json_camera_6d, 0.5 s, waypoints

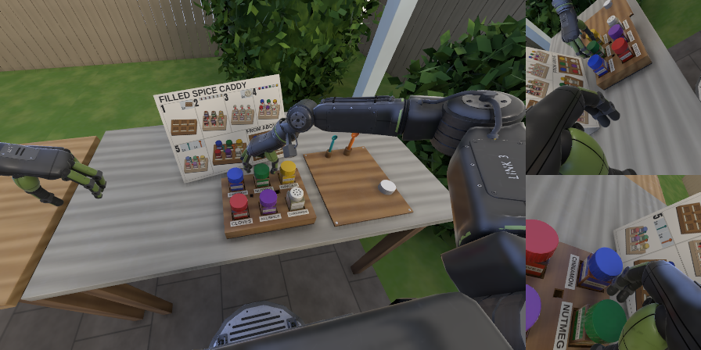R -7 -19 630, 1 64 76, -98 -14 13, 60, tips 15 9 124, 24 85 126, 6 84 126, -10 40 66, -21 39 60. L -399 44 431, 0 65 76, -94 27 -23, 61, tips 15 -9 125, 24 -85 126, 6 -85 126, -10 -40 66, -21 -39 60. Base. Head -11 50. Camera 571, 0 -64 -77
{"right": {"position": [-0.007, -0.019, 0.630], "rotation": [-0.193, 0.752, -0.631, -0.981, -0.139, 0.134], "gripper": 0.060, "thumb": [0.015, 0.009, 0.124], "index": [0.024, 0.085, 0.126], "middle": [0.006, 0.084, 0.126], "ring": [-0.010, 0.040, 0.066], "little": [-0.021, 0.039, 0.060]}, "left": {"position": [-0.399, 0.044, 0.431], "rotation": [0.353, 0.714, -0.605, -0.936, 0.269, -0.228], "gripper": 0.061, "thumb": [0.015, -0.009, 0.125], "index": [0.024, -0.085, 0.126], "middle": [0.006, -0.085, 0.126], "ring": [-0.010, -0.040, 0.066], "little": [-0.021, -0.039, 0.060]}, "base": [0.000, 0.000, 0.000], "head": [-0.190, 0.873]}

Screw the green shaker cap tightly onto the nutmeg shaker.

{"right": {"position": [-0.006, -0.018, 0.630], "rotation": [0.674, 0.561, -0.480, -0.738, 0.523, -0.425], "gripper": 0.060, "thumb": [0.014, 0.008, 0.124], "index": [0.024, 0.085, 0.126], "middle": [0.006, 0.084, 0.126], "ring": [-0.010, 0.040, 0.065], "little": [-0.021, 0.039, 0.060]}, "left": {"position": [-0.400, 0.045, 0.431], "rotation": [0.353, 0.713, -0.605, -0.936, 0.269, -0.228], "gripper": 0.061, "thumb": [0.015, -0.008, 0.125], "index": [0.024, -0.085, 0.126], "middle": [0.006, -0.086, 0.125], "ring": [-0.010, -0.041, 0.065], "little": [-0.021, -0.039, 0.060]}, "base": [0.000, 0.000, 0.000], "head": [-0.187, 0.873]}
